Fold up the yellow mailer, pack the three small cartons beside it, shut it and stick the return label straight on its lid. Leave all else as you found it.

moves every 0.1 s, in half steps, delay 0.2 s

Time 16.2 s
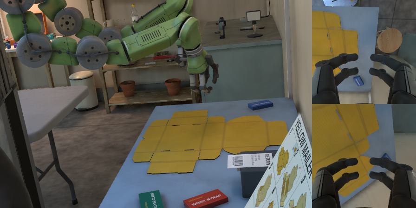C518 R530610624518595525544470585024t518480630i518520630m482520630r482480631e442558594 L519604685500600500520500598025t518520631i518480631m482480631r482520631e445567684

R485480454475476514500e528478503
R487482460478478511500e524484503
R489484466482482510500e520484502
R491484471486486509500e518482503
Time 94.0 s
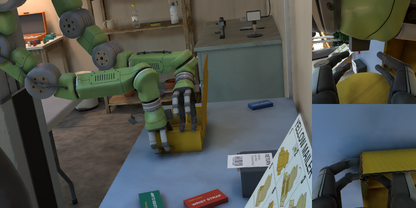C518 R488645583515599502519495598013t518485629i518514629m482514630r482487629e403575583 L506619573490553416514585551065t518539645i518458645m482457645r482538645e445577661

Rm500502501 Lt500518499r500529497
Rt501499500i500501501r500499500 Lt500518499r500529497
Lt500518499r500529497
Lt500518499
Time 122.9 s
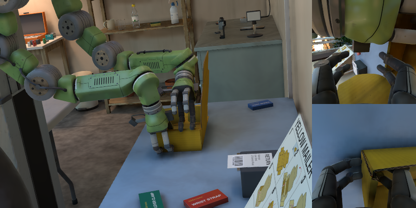C518 R489646585517597517515480597010t518489630i518515629m482514630r482489630e402576582 L505618574488553416514585551070t518543646i518457645m482457645r482542645e444578662

hold
hold
Rr500501500 Lr500509500
L499510503
L499516506
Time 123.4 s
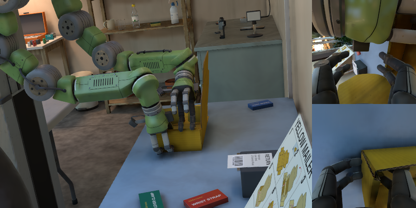C518 R489646585518597518515479597010t518489630i518515629m482514630r482490630e402576582 L505618574488553416514585551070t518543646i518457645m482457645r482543645e444577662

L499520506r500510500
L498526504r500512500
L498530504r500514500
L498534504t500505500r500517500
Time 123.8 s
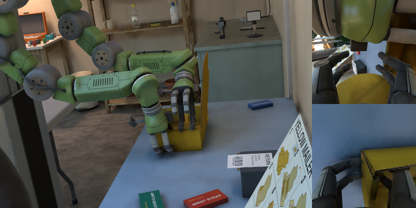C518 R489646585518597518515480597010t518489630i518515629m482514630r482489630e402576582 L505619575488553416515585551066t518539645i518457645m482457645r482537645e444578662

Rr500502499 L498536504t501508500r500520500
L498540504t501511500r500523500
Lt501514501r500526500
Lt500516501r500529499
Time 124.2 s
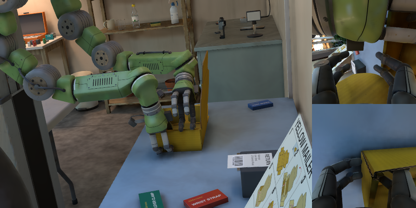C518 R489645585518597518515480597010t518489630i518515629m482514630r482489630e402576582 L506620576489553416515584552061t519534644i518457645m482457645r482532644e445578662

Rr500502498 L496536501t500519501r500531499
Lt500520501r500533499
Lt499522501r500535498
Lt499524501r500537498
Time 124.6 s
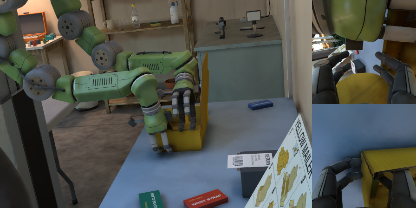C518 R489646585518597518515480597010t518489630i518515629m482514630r482490630e402576582 L506620576489554416515584552061t519534644i518457645m482457645r482533645e445578662

Rr500502499 Lt499525501r500538497
R504502499 Lt499526500r500539496
Lt499526499r500539495
Lt499527499r500540494
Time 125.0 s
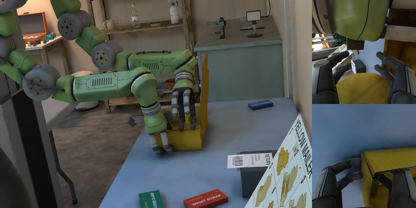C518 R488645585518597518515480597010t518489630i518515629m482514630r482490629e402576582 L506619575489554416515584552064t519537645i518457645m482457645r482536646e445577662

Rt500502501i500502502m500500501r500500501 Lt499527499r500540494
Rt500504501r500499501 Lt499528499r500541493
R504504499499500503500
Rt500500499i500497499m500496498r500503499 Lt499528498r500541492
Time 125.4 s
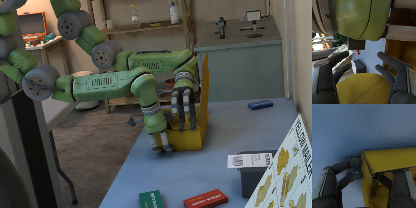C518 R488645585518597518515480597010t518490631i518516630m482515631r482489630e402576582 L506619575489553416515584552066t519539645i518457645m482457645r482539646e445577662

R506504501498500501500t500504496i500491496m500490495r500508496 Lt498528498r500541492
Rt500507494i500486493m500486492r500513493 Lr500542491
R507504500498500501500t500508494i500488493m500487492r500513492
Lr500542491
